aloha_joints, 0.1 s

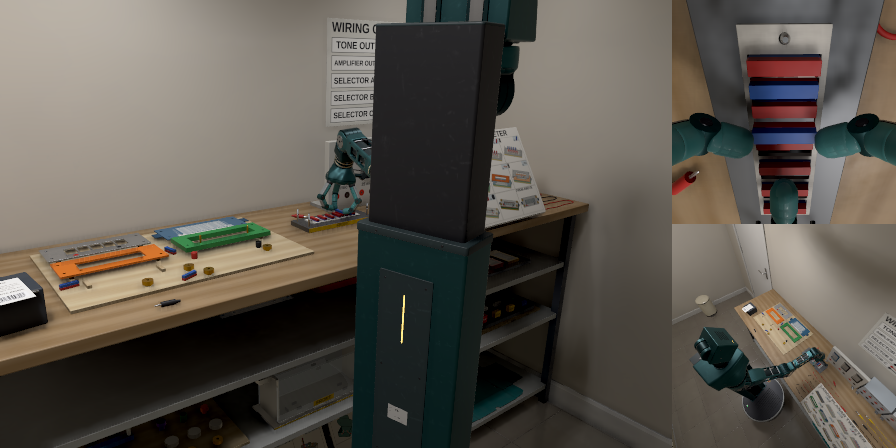R joints -67 44 65 -7 -73 -155, 297 540 33, -16 4 -99, -70 -71 8, 38, tips 0 -31 137, 27 15 137, -18 11 132. Torso joints 665. Base. Camera -1008 -485 503, 75 59 -29, 62 -78 2
[-1.169, 0.764, 1.129, -0.118, -1.272, -2.712, 0.26, 0.000, -0.031, 0.137, 0.027, 0.015, 0.137, -0.018, 0.011, 0.132, 0.665, 0.000, 0.000, 0.000]

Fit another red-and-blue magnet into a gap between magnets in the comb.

[-1.170, 0.757, 1.119, -0.122, -1.256, -2.704, 0.16, 0.000, -0.024, 0.133, 0.018, 0.011, 0.132, -0.018, 0.010, 0.131, 0.665, 0.000, 0.000, 0.000]
